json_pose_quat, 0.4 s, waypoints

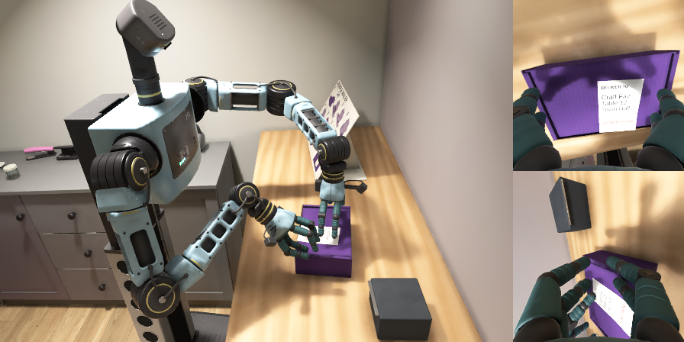R 456 -95 961, 74 -3 -67, -67 3 -74, 21, tips 18 -18 131, 19 19 131, -19 30 133, -19 -18 131. L 509 40 950, -1 -5 -100, -12 -99 5, 112, tips 19 82 121, 19 -82 121, -19 -83 121, -19 82 121. Base. Camera 526 -848 1643, -21 84 -51, 98 19 -9
{"right": {"position": [0.456, -0.095, 0.961], "rotation": [0.283, -0.630, 0.661, -0.292], "gripper": 0.021, "thumb": [0.018, -0.018, 0.131], "index": [0.019, 0.019, 0.131], "middle": [-0.019, 0.030, 0.133], "ring": [-0.019, -0.018, 0.131]}, "left": {"position": [0.509, 0.040, 0.950], "rotation": [0.027, 0.998, -0.062, -0.003], "gripper": 0.112, "thumb": [0.019, 0.082, 0.121], "index": [0.019, -0.082, 0.121], "middle": [-0.019, -0.083, 0.121], "ring": [-0.019, 0.082, 0.121]}, "base": [0.000, 0.000, 0.000]}

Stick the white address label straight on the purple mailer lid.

{"right": {"position": [0.462, -0.072, 0.963], "thumb": [0.018, -0.017, 0.131], "index": [0.019, 0.018, 0.131], "middle": [-0.019, 0.018, 0.132], "ring": [-0.019, -0.018, 0.130]}, "left": {"position": [0.510, 0.074, 0.947], "rotation": [0.026, 0.998, -0.060, -0.004], "index": [0.019, -0.082, 0.120], "middle": [-0.019, -0.083, 0.120], "ring": [-0.019, 0.083, 0.121]}, "base": [0.000, 0.000, 0.001]}
